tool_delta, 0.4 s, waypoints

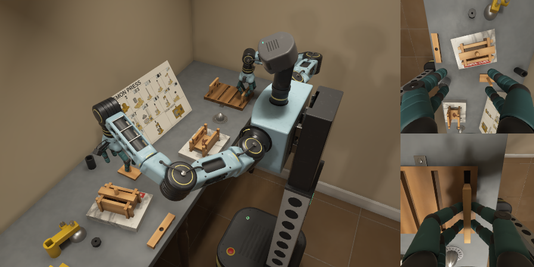R 237 1048 1497, 0 100 0, 88 0 -48, 7, tips 19 -12 131, 19 11 131, -19 11 131, -19 -12 131. L -291 831 783, 0 100 0, -87 0 49, 70, tips 19 43 131, 19 -43 131, -19 -43 131, -19 43 131. Base. Camera 1113, -1 67 74, 100 1 0

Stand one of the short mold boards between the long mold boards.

R500500488500499501493t500520489i500468479m500467478r500533479 L500500500499501501501t500500500m500500500r500500500 B500500500
